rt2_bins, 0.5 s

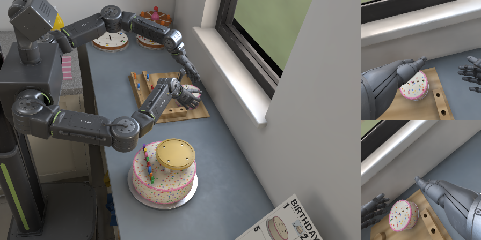R 664 67 1057, 22 86 -46, 74 -45 -50, 14, tips 56 75 72, 26 99 98, 5 104 104, -17 104 97, -36 84 85. L 670 155 1062, -10 -48 -87, -90 -33 28, 16, tips 56 -75 72, 26 -104 95, 4 -104 104, -16 -98 99, -37 -85 85. Base. Camera 347 -1029 1909, 20 72 -67, 98 -16 12

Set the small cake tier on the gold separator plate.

0 135 178 122 167 166 99 203 129 127 128 128 129 128 128 129 127 128 126 129 128 128 128 132 159 124 74 152 166 205 130 129 129 128 131 129 128 127 128 128 128 128 128 128 128 128 128 128
